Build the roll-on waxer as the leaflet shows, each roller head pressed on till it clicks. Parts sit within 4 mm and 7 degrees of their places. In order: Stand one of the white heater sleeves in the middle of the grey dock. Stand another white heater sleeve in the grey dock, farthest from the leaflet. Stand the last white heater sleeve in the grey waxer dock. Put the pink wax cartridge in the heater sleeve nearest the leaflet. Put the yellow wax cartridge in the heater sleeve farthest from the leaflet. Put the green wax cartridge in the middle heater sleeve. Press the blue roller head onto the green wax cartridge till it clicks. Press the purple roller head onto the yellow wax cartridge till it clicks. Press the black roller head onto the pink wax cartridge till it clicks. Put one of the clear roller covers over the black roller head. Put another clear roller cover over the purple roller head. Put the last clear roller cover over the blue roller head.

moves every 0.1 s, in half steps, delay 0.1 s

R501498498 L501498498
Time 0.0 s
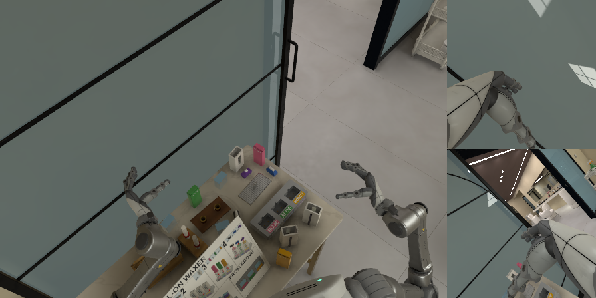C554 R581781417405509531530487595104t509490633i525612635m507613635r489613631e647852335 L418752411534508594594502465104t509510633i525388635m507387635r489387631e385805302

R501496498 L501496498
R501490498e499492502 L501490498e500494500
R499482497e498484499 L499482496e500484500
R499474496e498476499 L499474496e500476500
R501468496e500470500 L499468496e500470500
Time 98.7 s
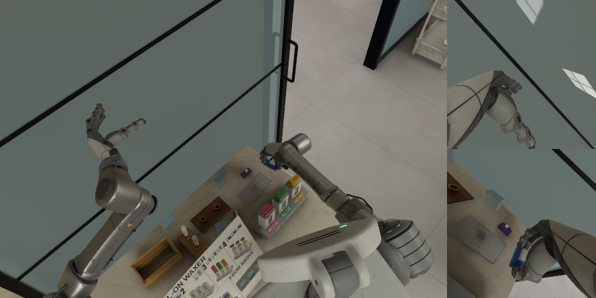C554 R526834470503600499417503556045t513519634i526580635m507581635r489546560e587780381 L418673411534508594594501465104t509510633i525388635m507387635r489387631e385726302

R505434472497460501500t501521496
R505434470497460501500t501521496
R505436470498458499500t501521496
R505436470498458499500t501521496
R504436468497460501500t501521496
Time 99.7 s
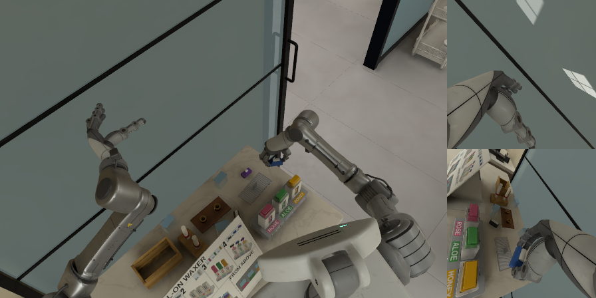C554 R528803453503600503401503485045t513519634i526580635m507581635r489547560e602769391 L418673411534508594594501465104t509510633i525388635m507387635r489387631e385726302

R506488433498458499500t501521496e508500496
R509504432498458499500t501521496
R509516432497460501500t501521496
R508526435497460501500t501521496
R506530439498460499500t501521496
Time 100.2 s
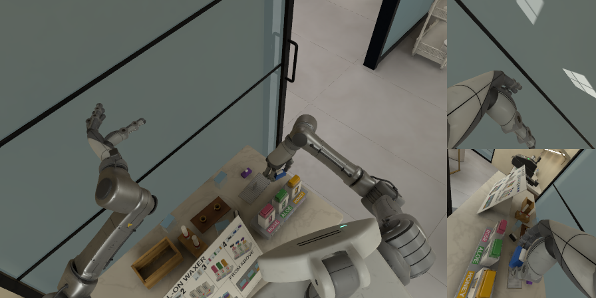C554 R529801436502600504413504451045t513519634i526580635m507581635r489547560e607770388 L418673411534508594594501465104t509510633i525388635m507387635r489387631e385726302

R507530452498466499500t501521496
R505524464498474499500t501521496
R503514478498484499500t501521496
R502506488500492500500t501521496
Rt501521496
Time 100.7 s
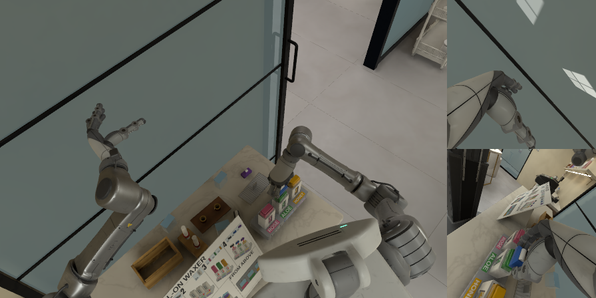C554 R530808425501600503429503429045t513519634i526580635m507581635r489547560e608771386 L418673411534508594594501465104t509510633i525388635m507387635r489387631e385726302

Rt501521496
Rt501521496
Rt501521496
Rt501521496
Rt501521496
Rt501521496
Rt501521496
Rt501521496
Rt501521496
Rt501521496
R501500496t502527494i499486498m499487497r500499501
R502506494498500499500t505543485i498478495m499478493
R500512494499502497500t507555475i497471491m499472489
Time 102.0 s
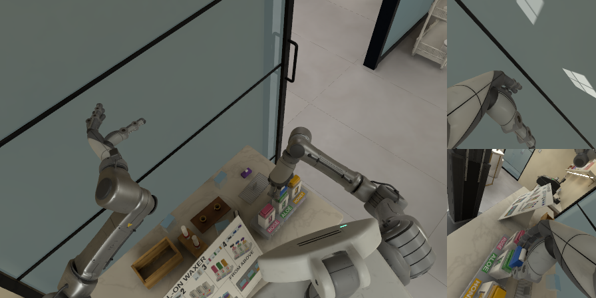C554 R530809424501600503430503428044t514520634i526580636m507580635r489547561e608771386 L418673411534508594594501465104t509510633i525388635m507387635r489387631e385726302

R499518496499502497500t507556474m499472488
R501522498t508556474i496469490m498471488r500500499
R503524499t508556474
R503526497t508556474
R503534497t508556473
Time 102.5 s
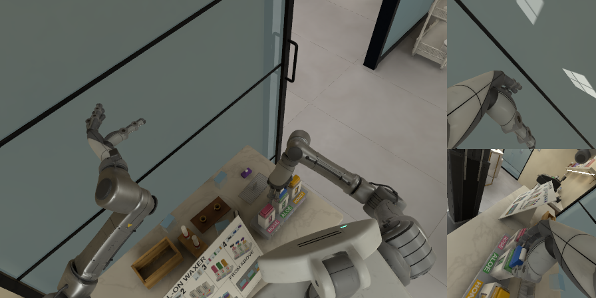C554 R530813424502600503430504429043t514520634i527579636m507580635r489546560e607772386 L418673411534508594594502465104t509510633i525388635m507387635r489387631e385726302

R503538497t508556473
R504532499t508557473
Rt508558473m499473490
R504520499t508558473
R505510497t508558473
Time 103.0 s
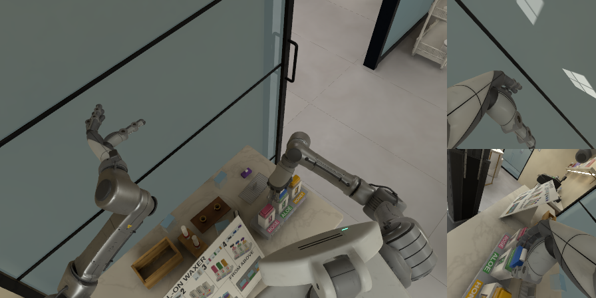C554 R530814424502600503430503429043t513519634i527577635m507578633r489546560e607772385 L418673410534508594594502465104t509510633i525388635m507387635r489387631e385727302

R505502497t508558473
R505496497t508558473
R505496497t508558473
Rt508557473e494504500
Rt508557474
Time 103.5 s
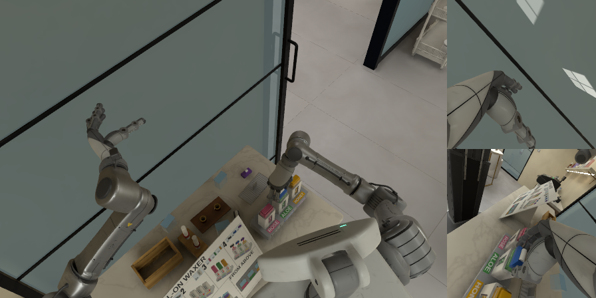C554 R530814424502600502430503429043t513519634i527578635m507579634r489546560e608772385 L418673411534509594594501465104t509510633i525388635m507387635r489387631e385727302

Rt508557474m499472489
Rt508557474
Rt508557474
Rt508557474
R504498499t508557474
Rt508557474
R503498499t508557474
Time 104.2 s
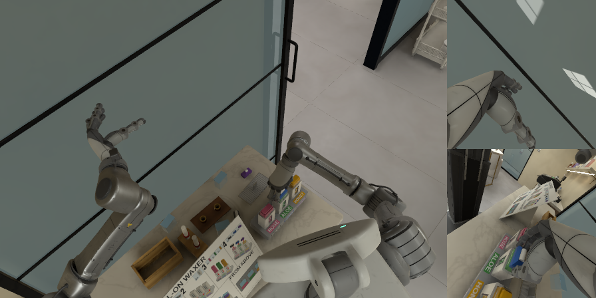C554 R530814424502600502430503429043t513519634i527578635m507579634r489546560e607773385 L418673411534508594594501465104t509510633i525388635m507387635r489387631e385726302

Rt508557474
Rt508557474
Rt503532492i497484497m499485496
Rt500501500i500499500m500499500
Rt500499500i500501500m500501500
hold
Rt500501500i500501500m500501500
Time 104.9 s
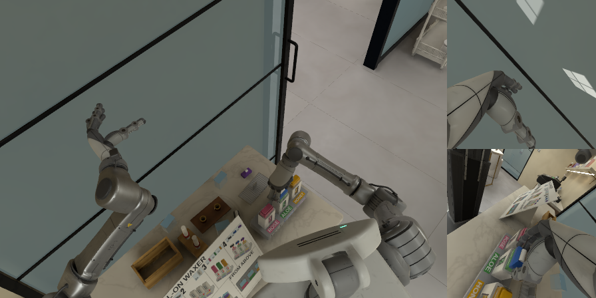C554 R530814424502600502430503429047t513516634i527580636m507580635r489546560e607773385 L418673411534508594594501465104t509510633i525388635m507387635r489387631e385726302

Ri500501500
Rt500497499i500505500m500504500r500500501
Rt499494499i500508499m500510500r500498505
Rt499495500i499507500m500510501r500499506
Rt500499500i499502500m500505500r500499506
Rt500502500m500499500r500499506
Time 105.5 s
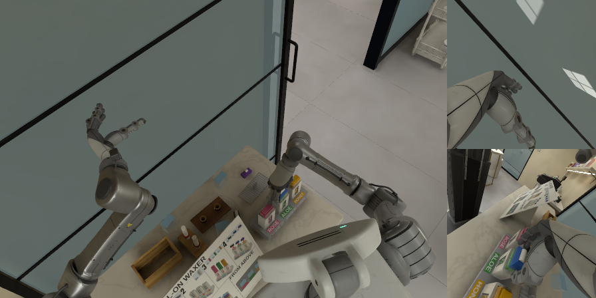C554 R530814424503600502430503429062t512511634i526588635m507591635r489545565e607773385 L418673411534508594594501465104t509510633i525388635m507387635r489387631e385726302

R503498499t500503500
Rm500497500r500499503
R504498501
Rt500501500
hold
